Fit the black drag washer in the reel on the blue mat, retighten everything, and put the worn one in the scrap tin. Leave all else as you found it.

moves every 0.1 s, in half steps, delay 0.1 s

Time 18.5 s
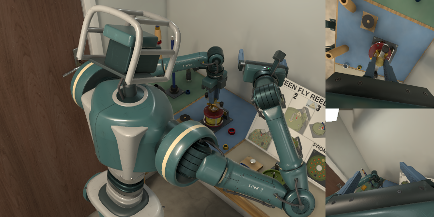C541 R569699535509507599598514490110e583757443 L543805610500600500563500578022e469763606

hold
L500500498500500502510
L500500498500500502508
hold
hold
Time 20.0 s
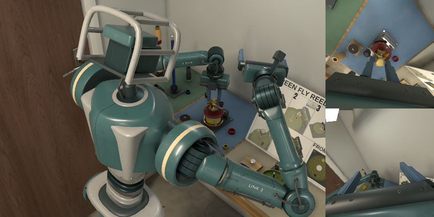C541 R569699535509507599598514490110e583757443 L543805610500600500591500458030e468756610

L500500500498612500500
L500500500498612500500
L500500500498612498500
L500500502498614498500
L500500500498612500500
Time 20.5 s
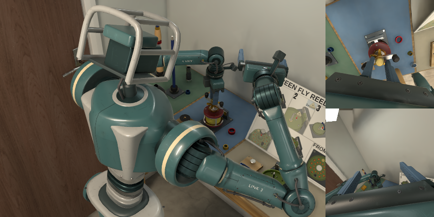C541 R569699535509507599598514490110e583757443 L543805610500600500508500400030e468752611

L500500500500610498500
L500500500500610498500
L500500500498614500500
L500498500498614500500
L500498500498614498500
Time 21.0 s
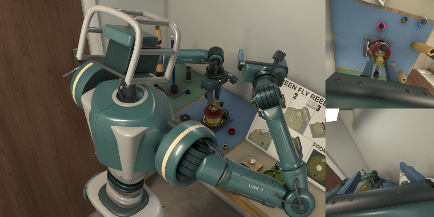C541 R569699535509507599598514490110e583757443 L543805610500600500418500442030e468749612

L500500500498612498500
L500500500498614500500
L500500500500612500500
L500500500500614498500
L500500500498606500500
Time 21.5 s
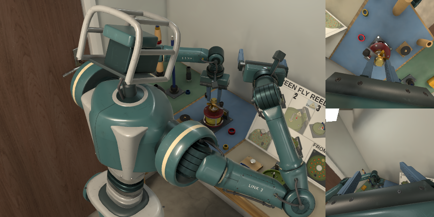C541 R569699535509507599598514490110e583757443 L543805610500600500409500542030e468746613

L500500500498564500500
L500500500500524500500
hold
hold
L500500500500500500469
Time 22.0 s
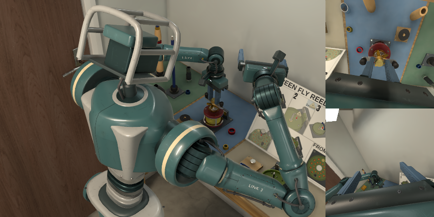C541 R569699535509507599598514490110e583757443 L543805610500600500441500581030e468745613

hold
hold
hold
L500500502500492500500
L500500500500452500500e500512498
